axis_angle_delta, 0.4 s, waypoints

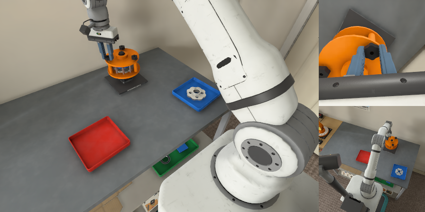R 705 51 157, 0 0 -100, 79 61 0, 23. Base. Camera 44 282 541, 55 -43 -72, -61 -80 0

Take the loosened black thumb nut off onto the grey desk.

position: -0.1 0.2 1.9; rotation: 0.25 -0.11 -0.96 0.8; gripper: 0.0
base: 0.0 0.0 0.0
